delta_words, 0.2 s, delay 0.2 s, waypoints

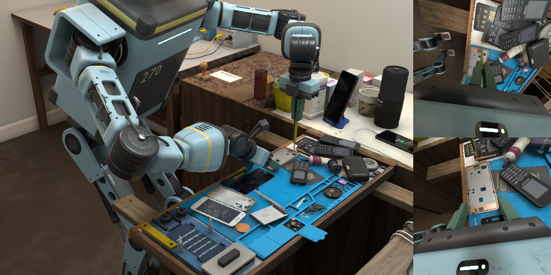R 178 753 1254, 55 64 54, 70 1 -71, 67. L 272 642 1338, 1 100 -2, 70 -2 -72, 6. Base. Camera 1535, 0 47 88, 100 0 0

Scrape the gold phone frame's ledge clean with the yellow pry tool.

R down 1 near 1 tipaway 0 close 10 L left 13 down 7 away 15 tipaway 1 close 6 B500500500
